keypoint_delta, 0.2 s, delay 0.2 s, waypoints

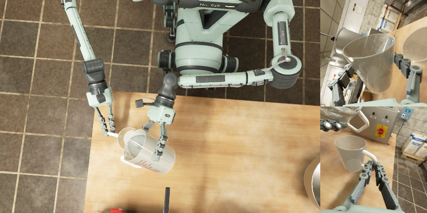R -191 907 21, 17 38 -91, -98 1 -19, 11. L -41 795 -52, -32 13 -94, -49 83 28, 100. Camera 969, 0 99 12, 100 0 0

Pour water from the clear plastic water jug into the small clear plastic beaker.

R501500500488502498508501502 L497501502519493488486492507
